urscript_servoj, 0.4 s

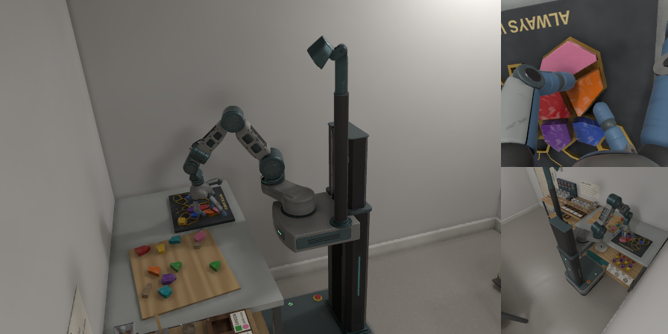R joints 65 -52 27 115 12 45 -60, 432 -277 44, -15 -12 -98, 76 62 -20, 40, tips 0 -29 158, 115 0 146, 0 30 158, -115 0 145. Torso joints 573. Base. Camera 544 1517 1042, -17 -90 -41, -97 22 -8
servoj([1.1349, -0.9120, 0.4672, 2.0089, 0.2172, 0.7793, -1.0450])
rq_move(192)
set_thumb([0.000, -0.029, 0.158])
set_index([0.115, 0.000, 0.146])
set_middle([0.000, 0.030, 0.158])
set_ring([-0.115, 0.000, 0.145])
set_torso([0.573])
set_base([0.000, 0.000, 0.0000])

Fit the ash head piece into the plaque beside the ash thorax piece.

servoj([1.2360, -0.8861, 0.3473, 2.0616, 0.0142, 0.7388, -1.0388])
rq_move(195)
set_index([0.123, 0.000, 0.139])
set_middle([0.000, 0.029, 0.158])
set_ring([-0.121, 0.000, 0.140])
set_base([0.000, 0.000, 0.0002])
